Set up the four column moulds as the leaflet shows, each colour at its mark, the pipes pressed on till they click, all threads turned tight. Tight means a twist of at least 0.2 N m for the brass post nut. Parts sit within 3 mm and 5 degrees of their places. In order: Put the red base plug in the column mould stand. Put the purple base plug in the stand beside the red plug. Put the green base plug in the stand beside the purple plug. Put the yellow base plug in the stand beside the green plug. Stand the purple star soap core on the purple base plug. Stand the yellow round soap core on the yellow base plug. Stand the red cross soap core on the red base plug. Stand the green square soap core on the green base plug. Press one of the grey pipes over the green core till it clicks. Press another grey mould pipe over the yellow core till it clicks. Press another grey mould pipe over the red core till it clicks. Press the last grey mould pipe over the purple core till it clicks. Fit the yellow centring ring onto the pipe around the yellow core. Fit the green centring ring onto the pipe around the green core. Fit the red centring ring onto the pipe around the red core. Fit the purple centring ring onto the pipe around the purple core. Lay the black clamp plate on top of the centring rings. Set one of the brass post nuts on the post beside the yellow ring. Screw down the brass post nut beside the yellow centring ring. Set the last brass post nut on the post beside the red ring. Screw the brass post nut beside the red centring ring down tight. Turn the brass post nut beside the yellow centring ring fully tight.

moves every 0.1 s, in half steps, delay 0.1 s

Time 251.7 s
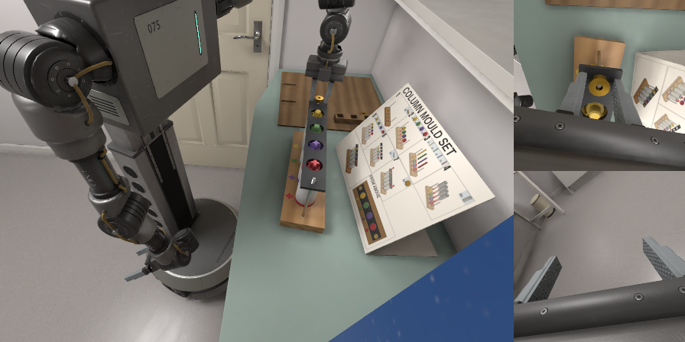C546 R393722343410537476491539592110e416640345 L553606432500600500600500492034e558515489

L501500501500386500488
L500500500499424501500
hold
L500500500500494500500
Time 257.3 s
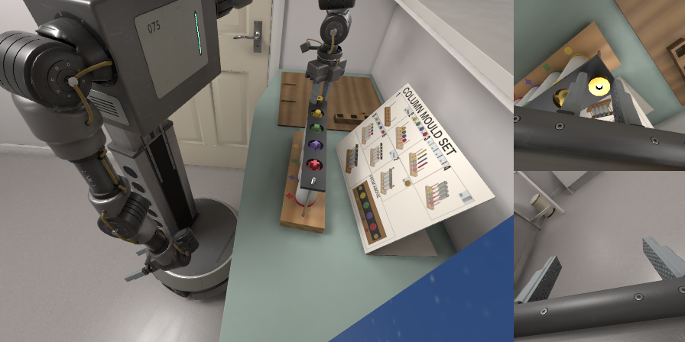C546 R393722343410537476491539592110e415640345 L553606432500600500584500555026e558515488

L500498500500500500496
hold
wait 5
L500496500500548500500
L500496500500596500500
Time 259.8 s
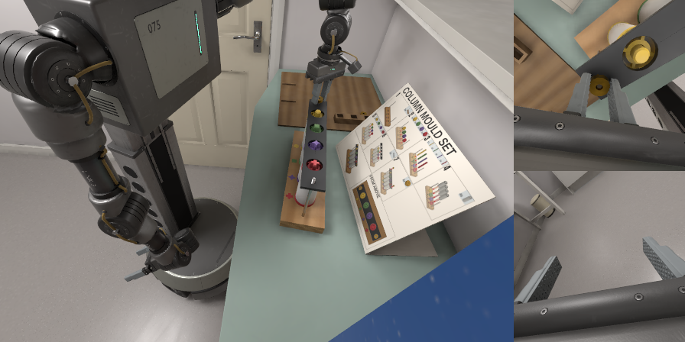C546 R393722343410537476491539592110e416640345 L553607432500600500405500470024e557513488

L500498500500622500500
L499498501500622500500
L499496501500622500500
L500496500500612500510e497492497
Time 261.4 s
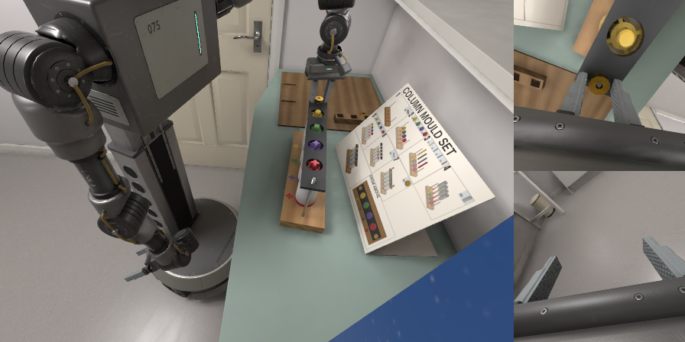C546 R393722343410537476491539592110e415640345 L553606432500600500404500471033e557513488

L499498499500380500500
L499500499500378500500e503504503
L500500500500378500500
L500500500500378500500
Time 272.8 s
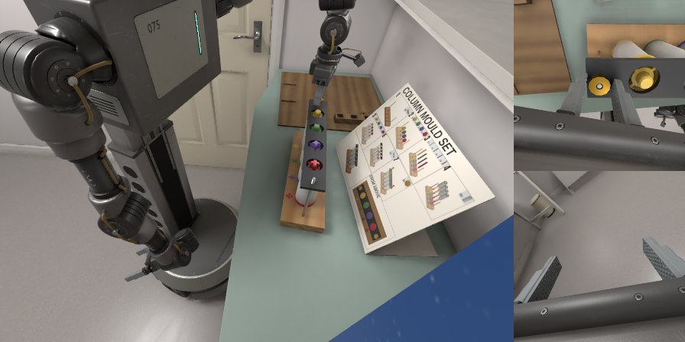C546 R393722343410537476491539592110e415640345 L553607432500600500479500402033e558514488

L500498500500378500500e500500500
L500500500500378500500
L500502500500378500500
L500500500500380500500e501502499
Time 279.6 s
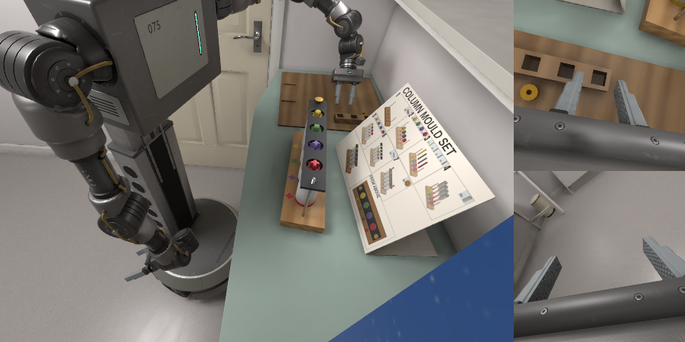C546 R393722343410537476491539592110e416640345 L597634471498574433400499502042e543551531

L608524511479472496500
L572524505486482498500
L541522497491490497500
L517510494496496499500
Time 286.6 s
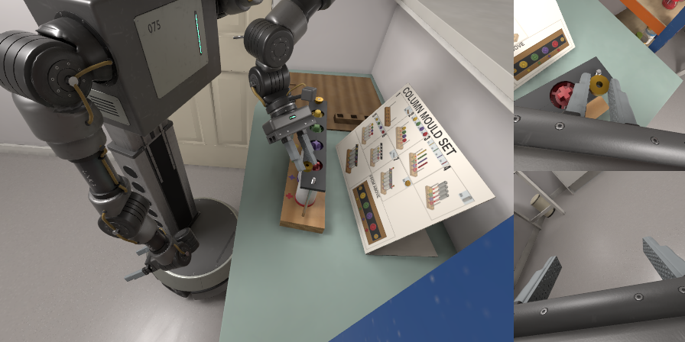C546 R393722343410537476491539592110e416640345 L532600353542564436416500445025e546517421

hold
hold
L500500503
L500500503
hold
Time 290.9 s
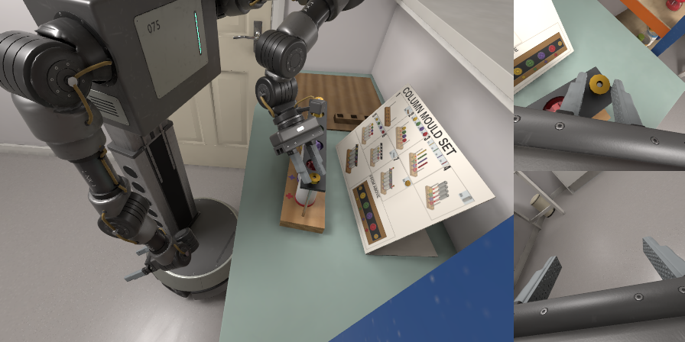C546 R393722343410537476491539592110e416640345 L536604347542564436416500445034e549524423

L500474500501498501500
L501470501507492507500
L500474503516482512500
L503484503525472521500
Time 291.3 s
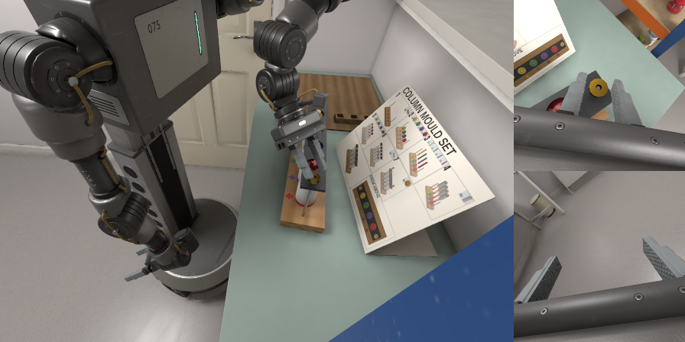C546 R393722343410537476491539592110e416640345 L536599348543569442420500440034e546517422

L501492501530464526500
L501496501532460530500
L500496503529460533500e464474468
L499496504526460536500e467474474
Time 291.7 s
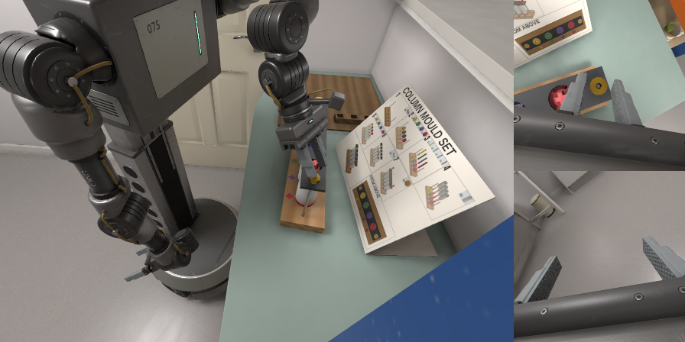C546 R393722343410537476491539592110e416640345 L537598348538587470438500421034e539512415

L496494504525460537500e467476477
L496496502521460539500e472488477
L499498499518462539500
L499504499515464539500
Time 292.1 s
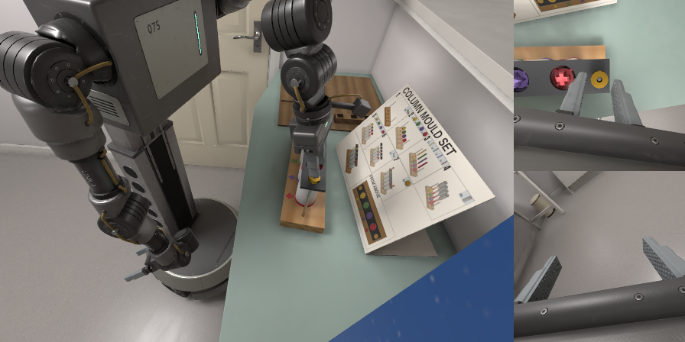C546 R393722343410537476491539592110e416640345 L536597348519598492463500407034e534509411

L496514499512468536500e498528482
L497526500506478525500e498518487
L497536500503488514500
L497538500
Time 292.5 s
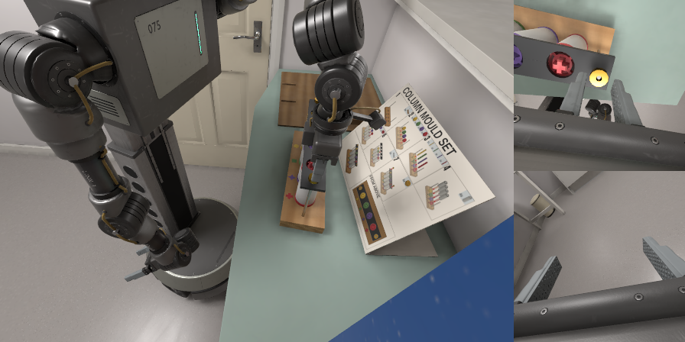C546 R393722343410537476491539592110e416640345 L536602348500600500479500402034e534514408

L499532501500498500500
L501520501
hold
hold
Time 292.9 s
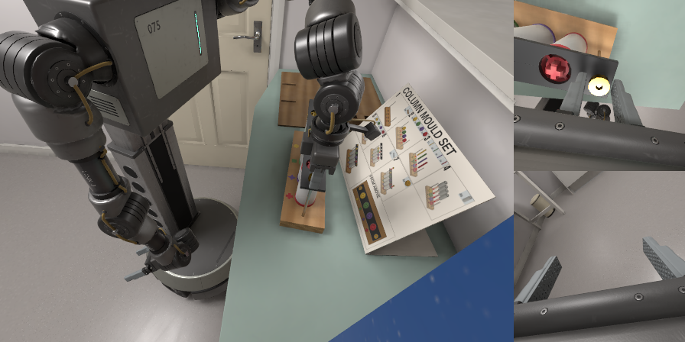C546 R393722343410537476491539592110e416640345 L536606348500600500480500402034e535517407

hold
L500500500500458500500
L500500500500414500500e507516501
L500500500500390500500e506510503
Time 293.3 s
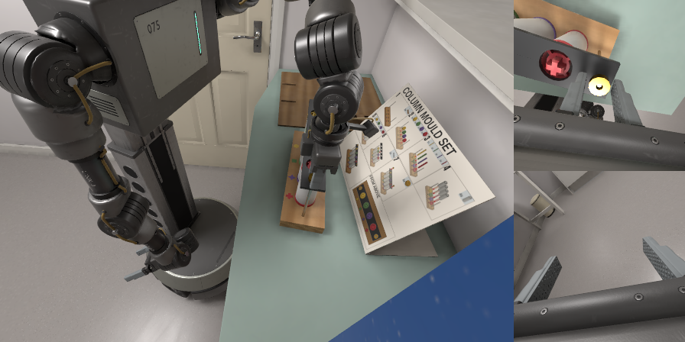C546 R393722343410537476491539592110e416640345 L535606348500600500508500400034e535519407

L500498500500388500500e500500500
L500500500500388500500e500500500
L500500500500388500500e500500500
L500500500500390500500e500500500
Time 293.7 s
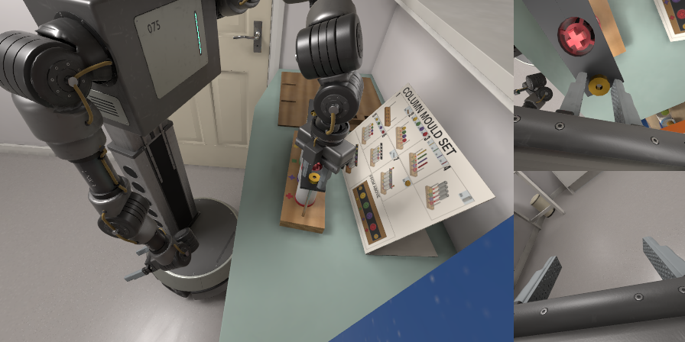C546 R393722343410537476491539592110e416640345 L535606348500600500577500436034e535519407

L500500500500390500500e500502500
L499500501500390500500e500500500
L499500501500388500500e500500500
L500498500500388500500e500500500
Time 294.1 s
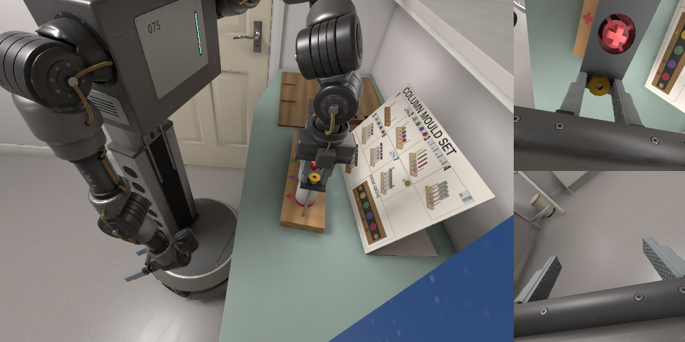C546 R393722343410537476491539592110e416640345 L535606348500600500600500508034e535519407

L500500500499396501488
L500500500499434501500
L501500501501474501500
L500500500
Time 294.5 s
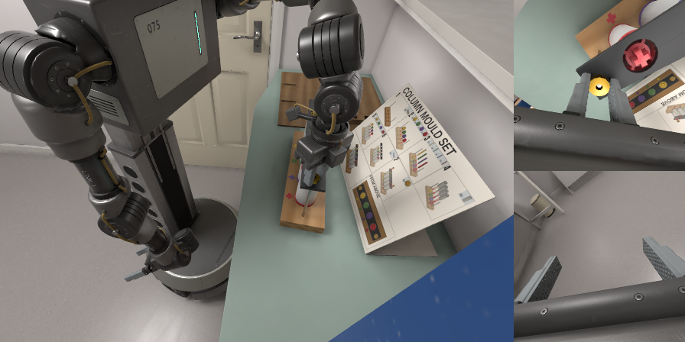C546 R393722343410537476491539592110e416640345 L535606348499600500584500555024e536521407

L500500500500508500496
L500500500499546499500e496484502
L500500500500590500500
L500500500500614500500
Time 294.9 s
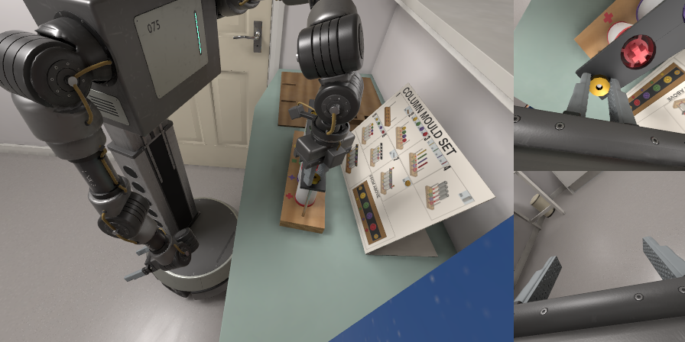C546 R393722343410537476491539592110e416640345 L535606348499600500596501527024e535519407

L500500500500620500500e484468499
L500500500500620500500
L500500500499620499500
L500500500500620500500
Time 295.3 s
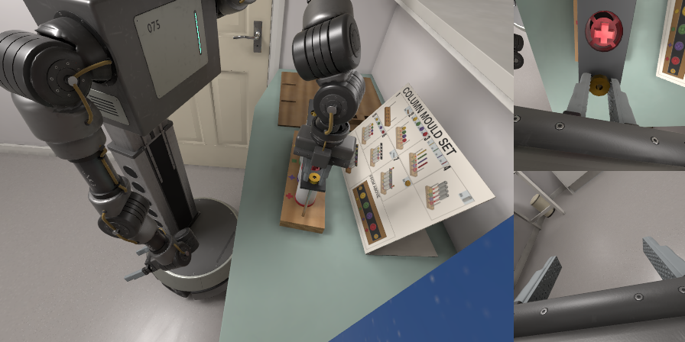C546 R393722343410537476491539592110e416640345 L535606348500600500584500445024e532513407

L500500500500618500500e490486499
L500500500500620500500e496496499
L500500500500620500500e501500501
L500500500500620500500e503502503
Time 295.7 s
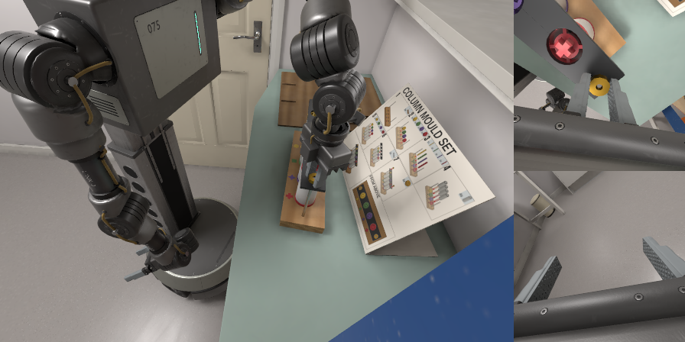C546 R393722343410537476491539592110e416640345 L535606348500600500516500401024e531511406

L500500500500620500500e501502501
L500500500500622500500e500498503
L500500500499622501500e501498501
L500500500499620501500e501500501
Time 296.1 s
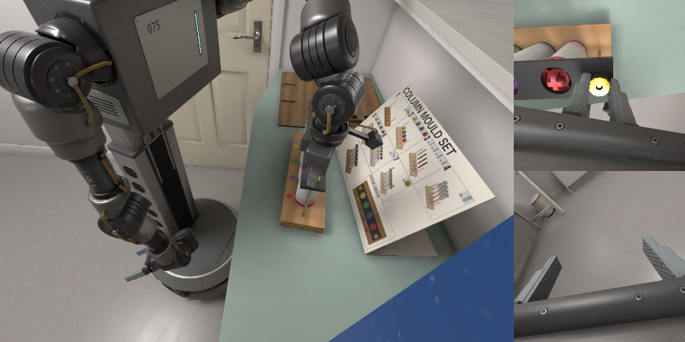C546 R393722343410537476491539592110e416640345 L535606348500600500436500423024e531511406

L500500500500620500500e501502501
L500500500500618500500e501502501
L500500500499620501500e501498501
L500500500499620501500e501500501
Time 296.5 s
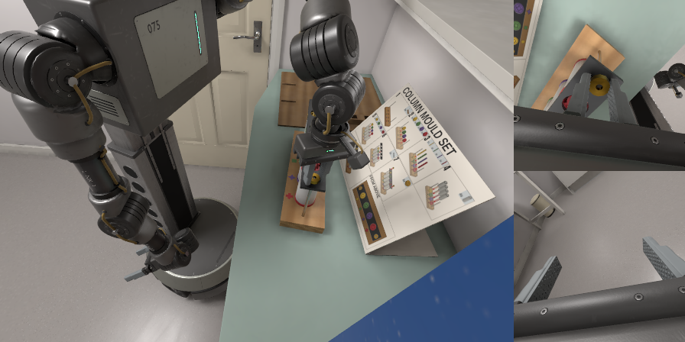C546 R393722343410537476491539592110e416640345 L535606348500600500400500496024e531511406

L500500500500620500500e501500501
L500502500500618500500e501502501
L500502500500620500500e500500500
L500502500500620500500e500500500
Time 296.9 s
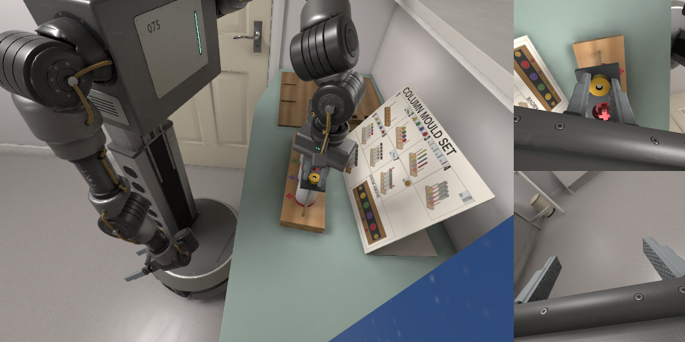C546 R393722343410537476491539592110e416640345 L535606348500600500431500573024e531511406

L500502500500620500500
L500502500500620500500
L500502500500612500510
L500502500500572500509
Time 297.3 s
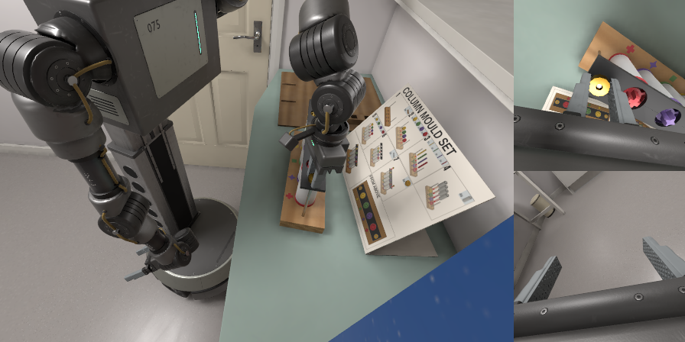C546 R393722343410537476491539592110e416640345 L535607348500600500514500599031e528508406

L500502500500530500500
hold
L501498501500492500500
L500498500500452500500
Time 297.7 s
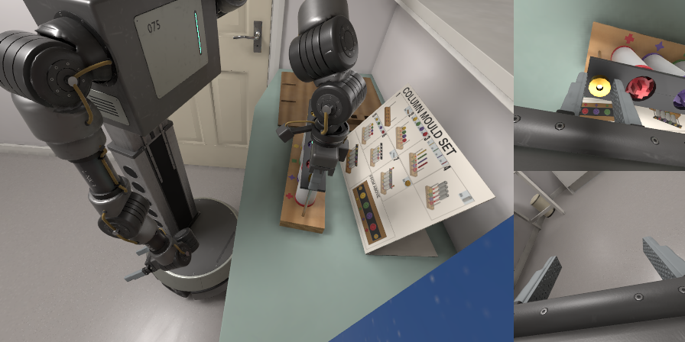C546 R393722343410537476491539592110e416640345 L535607348500600500519500598033e527507405

L500500500500408500500
L500500500500386500500
L501500501500380500500
L501500501500380500500
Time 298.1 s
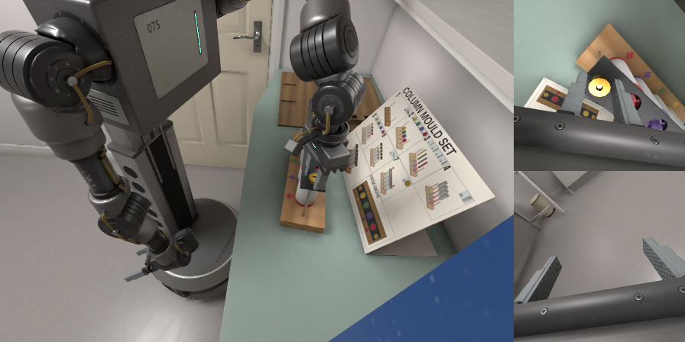C546 R393722343410537476491539592110e416640345 L536607348500600500450500586033e531512407

L500500500500380500500
L499500501500382500500
L500500500500382500500
L500500500500380500500
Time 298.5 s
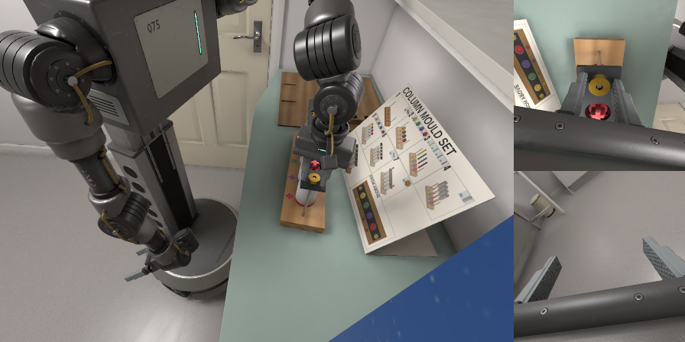C546 R393722343410537476491539592110e416640345 L536606348500600500402500520033e535518407

L500500500500380500500e504514498
L500500500500380500500e499500499
L499498501500380500500e499498499
L497498500500380500500e500502500
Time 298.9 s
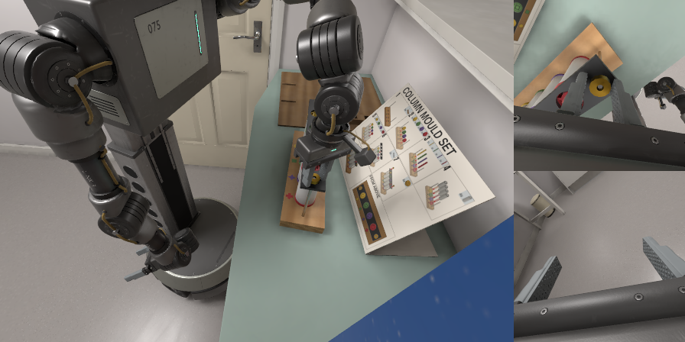C546 R393722343410537476491539592110e416640345 L535606348500600500427500431033e536520407

L500500500500380500500e499500499
L500500500501380501500e499500499
L500500500500380500500e499498499
L500500500500380500500e499498499
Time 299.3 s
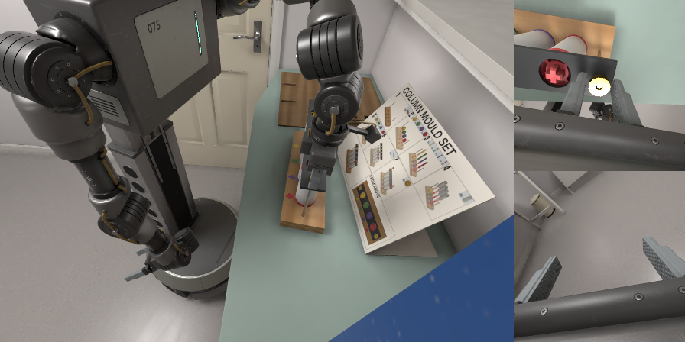C546 R393722343410537476491539592110e416640345 L535607348500600500503500400033e536520407

L500500500500382500500e499498499
L500498500500382500500e500502500
L499500501500380500500e500500500
L500500500500380500500e500500500
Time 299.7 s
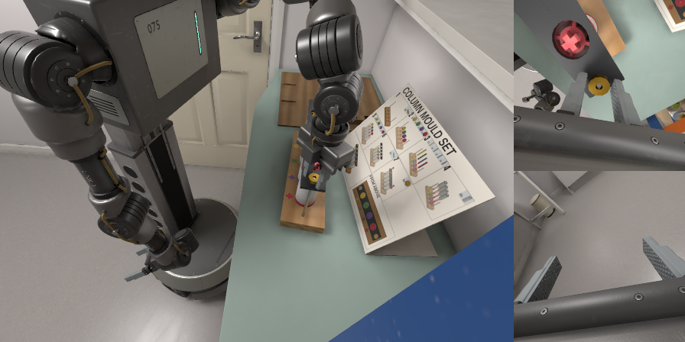C546 R393722343410537476491539592110e416640345 L535606348500600500569500428033e536520407

L500500500500380500500e500500500
L500500500500380500500e500502500
L499500501500380500500e500500500
L500498500500380500500e501502501
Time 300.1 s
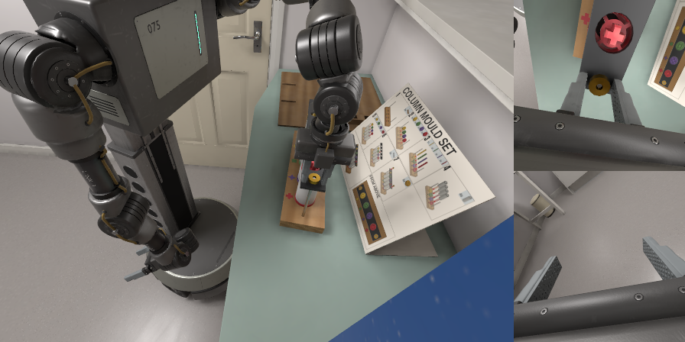C546 R393722343410537476491539592110e416640345 L535606348500600500600500504033e535520407

L500500500500388500489e500500500
L501500501499426501500
hold
L500500500500494500494
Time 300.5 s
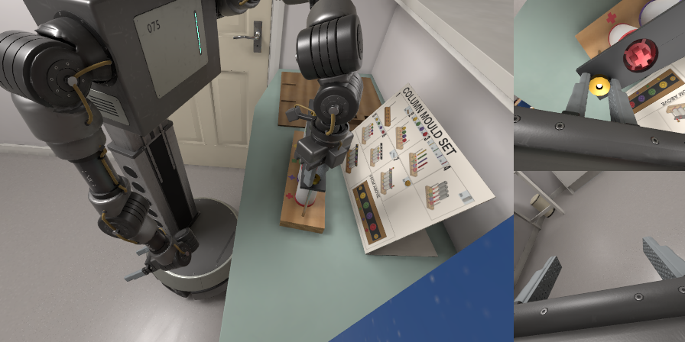C546 R393722343410537476491539592110e416640345 L535606348500600499584500555025e536520408

hold
hold
hold
hold
L500500500500548500500e492482500
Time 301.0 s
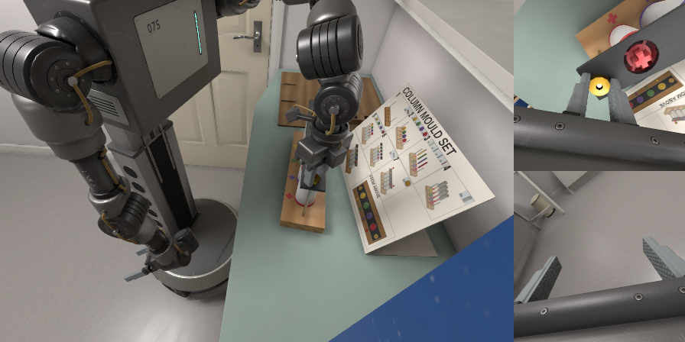C546 R393722343410537476491539592110e416640345 L536606348500600500585500553025e536520407

L500500500500596500500
L499500501500618500500
L499500501500618500500
L500500500500620500500e480468495
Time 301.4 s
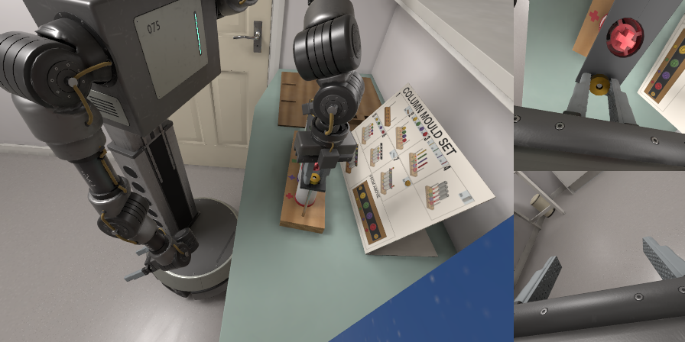C546 R393722343410537476491539592110e416640345 L535606348500600500599500485024e533515407

L501500501500620500500e483474495
L501500501500620500500e489484497
L501500501500618500500e497496500
L501500501500620500500e500500500
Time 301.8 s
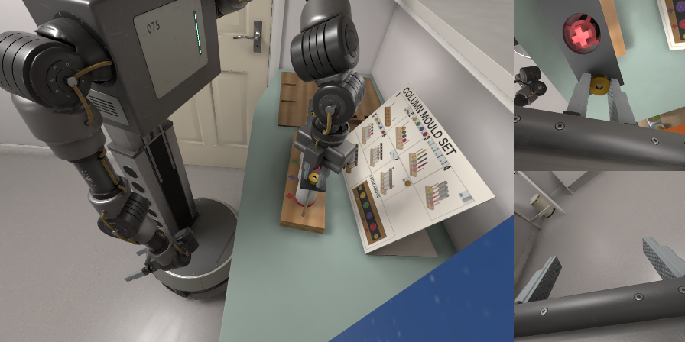C546 R393722343410537476491539592110e416640345 L535606348499600500555500416024e531511406

L501500501500620500500e503504500
L501500501499620499500e501502499
L501500501499620499500e499498499
L500500500500620500500e499500499
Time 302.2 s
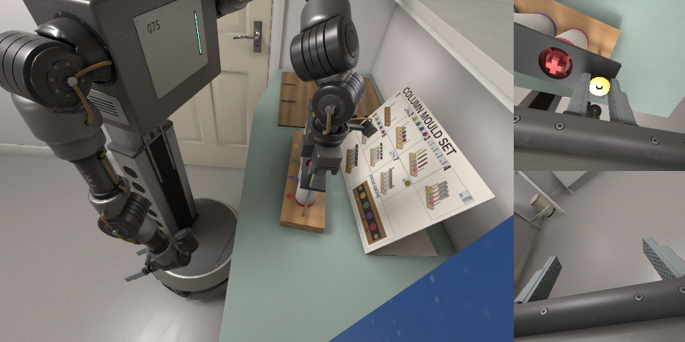C546 R393722343410537476491539592110e416640345 L535607348500600500463500407024e531511406

L500500500500620500500e501502501
L501500499499620501500e501500501
L501500499500620500500e500498503
L501500499499620499500e501500501
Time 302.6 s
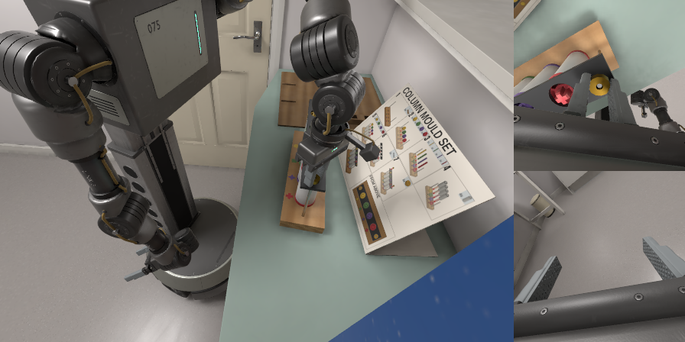C546 R393722343410537476491539592110e416640345 L535607348500600500410500456024e531511406

L501500499499620501500e503500503
L500500500499620501500e501500501
L500500500500620500500e502498504
L500500500500620500500e501500501
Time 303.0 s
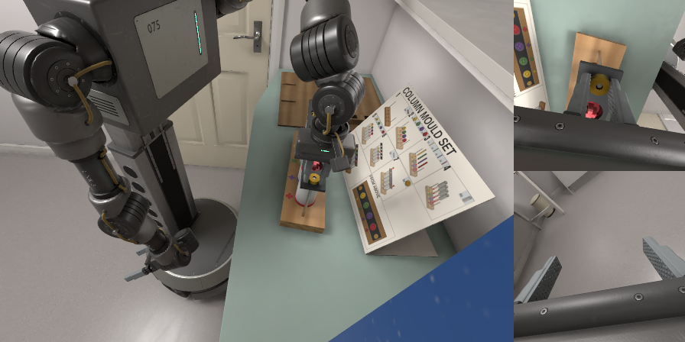C546 R393722343410537476491539592110e416640345 L536607348500600500407500538024e531511406

L500500500499620501500e501500501
L500500500499620501500e500500500
L500500500500618500500
L500500500500620500500e487484496
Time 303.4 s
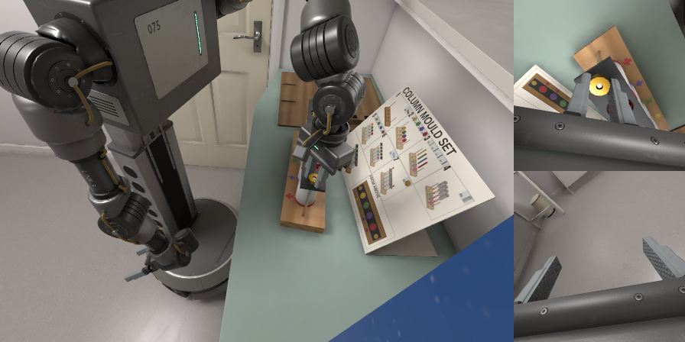C546 R393722343410537476491539592110e416640345 L536607348500600500467500595024e530510406

L500500500500612500510
L500500500500574500509
L499500501500530500500
hold
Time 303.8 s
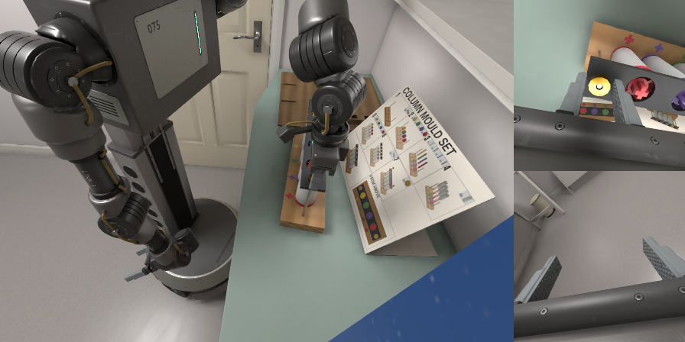C546 R393722343410537476491539592110e416640345 L535607348500600500520500598033e528508406

L500498500500492500500
L501498499500454500500
L500500500500410500500
L500500500500386500500
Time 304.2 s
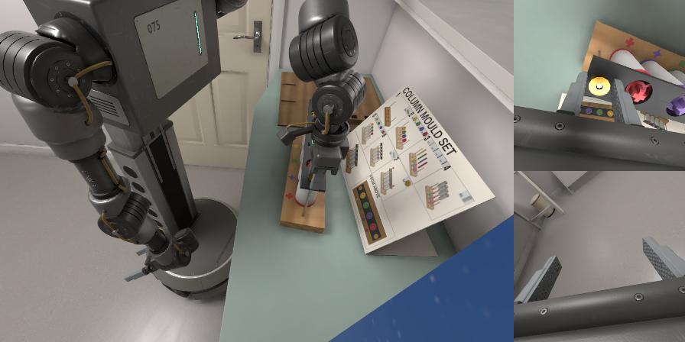C546 R393722343410537476491539592110e416640345 L535607348500600500490500599033e529510406

L501500501500380500500
L500500500500380500500
L500500500500380500500
L500500500500380500500
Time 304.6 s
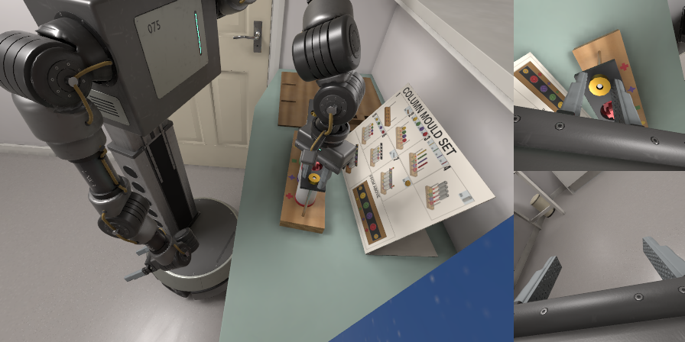C546 R393722343410537476491539592110e416640345 L536607348500600500419500558033e534516407

L500500500500380500500
L499500501500380500500e508518500
L499500501500380500500e501508496
L499500501500382500500e500502497
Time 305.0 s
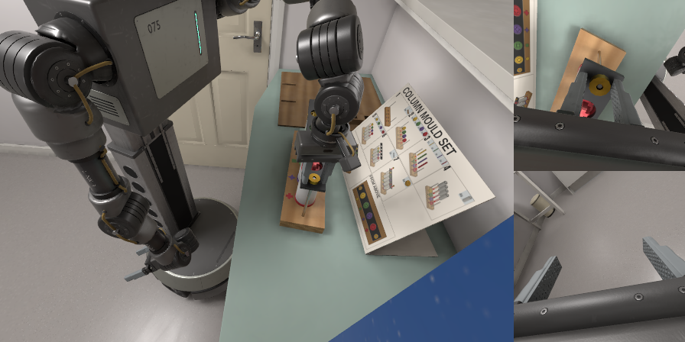C546 R393722343410537476491539592110e416640345 L536607348500600500403500477033e536519407

L500500500500380500500e500504497
L500500500500380500500e500504497
L500500500500380500500e499500499
L500500500500382500500e497494500
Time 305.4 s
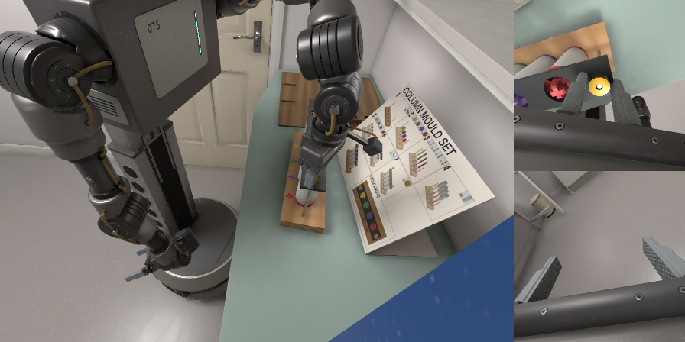C546 R393722343410537476491539592110e416640345 L536607348500600500462500408033e536520407

L500500500500380500500e499498499
L499500501500380500500e501500501
L500500500500380500500e499500499
L500500500501380501500e497496500
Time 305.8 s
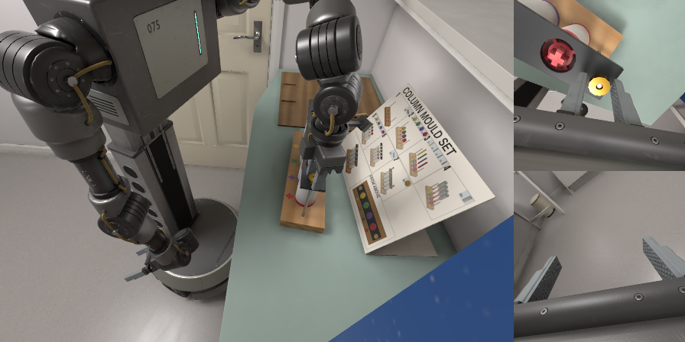C546 R393722343410537476491539592110e416640345 L536607348500600500544500410033e536520407

L500500500500380500500e499500499
L500500500500380500500e500500500
L499500501500380500500e503506500
L500498500500380500500e501506499
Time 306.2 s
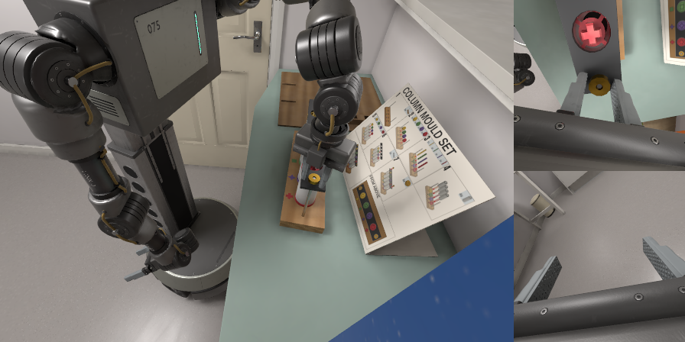C546 R393722343410537476491539592110e416640345 L535607348500600500593500463033e536520407

L500500500500380500500e500500500
L500500500500380500500e499496501
L499500501500388500489e500498500
L499500501500426500500
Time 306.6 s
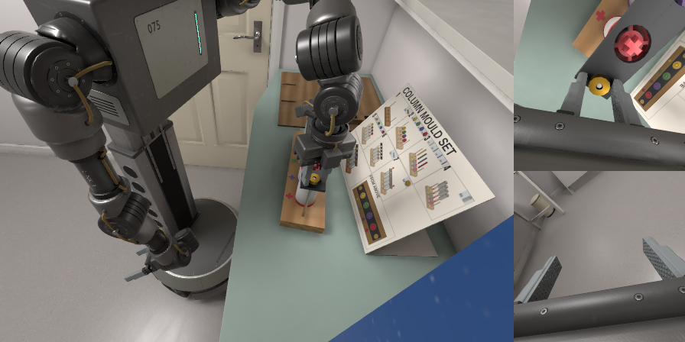C546 R393722343410537476491539592110e416640345 L535607348500600500590500544032e536520407

hold
L500500500499496501494
hold
L500500500500500500500
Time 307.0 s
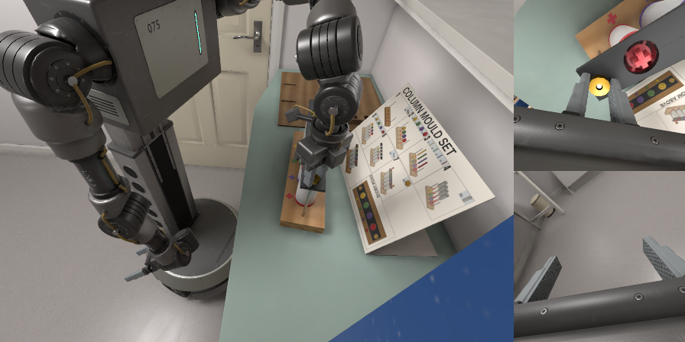C546 R393722343410537476491539592110e416640345 L535607348500600500584500555025e536520407

hold
hold
L500500500500546500500
L500500500500594500500e489474500
L500500500500618500500
